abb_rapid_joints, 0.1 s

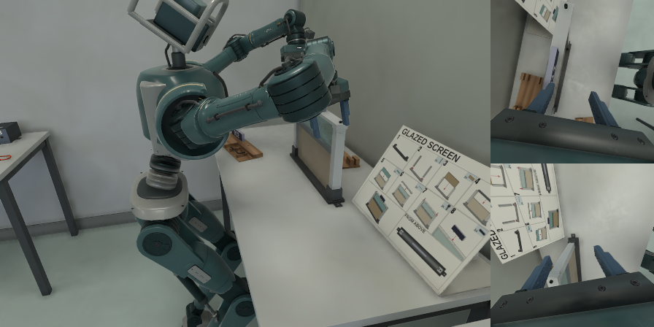R joints 124 52 -102 119 -76 83 148, 417 -179 311, 25 8 -97, -96 -13 -26, 80. L joints 113 45 -84 97 -60 93 -32, 438 143 377, 0 -34 -94, -100 0 0, 66. Torso joints 348. Base. Camera 49 -962 608, 14 89 -43, 98 -18 -5
T_ROB_R: MoveAbsJ [123.7,51.6,-101.7,118.5,-76.2,83.5,148.0], vmax, fine, tool0;
T_ROB_R: g_MoveTo 80.2;
T_ROB_L: MoveAbsJ [112.8,45.2,-84.1,96.6,-59.5,92.6,-32.2], vmax, fine, tool0;
T_ROB_L: g_MoveTo 66.0;
Set_torso [348.2];
Set_base [0.0,0.0,0.0];

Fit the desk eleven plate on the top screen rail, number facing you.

T_ROB_R: MoveAbsJ [124.3,53.8,-101.4,121.7,-77.1,82.9,149.3], vmax, fine, tool0;
T_ROB_L: MoveAbsJ [114.6,49.1,-82.3,101.8,-57.0,94.4,-29.3], vmax, fine, tool0;
T_ROB_L: g_MoveTo 79.5;
Set_base [0.0,0.2,0.0];
